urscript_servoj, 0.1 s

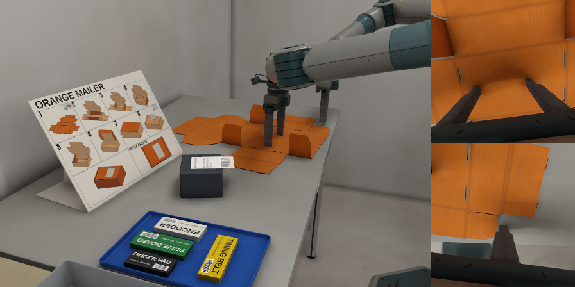R joints 90 42 -113 110 82 -68 65, 552 -226 808, 0 0 -100, 7 -100 0, 0. L joints 77 14 -92 79 78 -82 70, 649 22 795, 0 0 -100, 6 -100 0, 109. Torso joints 692. Base. Camera 152 1242 1292, 48 -79 -37, -86 -52 -1
servoj([1.5780, 0.7341, -1.9794, 1.9117, 1.4361, -1.1879, 1.1370]) # right
rq_move(255) # right
servoj([1.3361, 0.2482, -1.6114, 1.3788, 1.3609, -1.4312, 1.2145]) # left
rq_move(37) # left
set_torso([0.692])
set_base([0.000, 0.000, 0.0000])

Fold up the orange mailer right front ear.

servoj([1.5602, 0.7257, -1.9905, 1.8969, 1.4201, -1.1691, 1.1382]) # right
rq_move(254) # right
servoj([1.3272, 0.2417, -1.6192, 1.3666, 1.3543, -1.4255, 1.2121]) # left
set_torso([0.690])
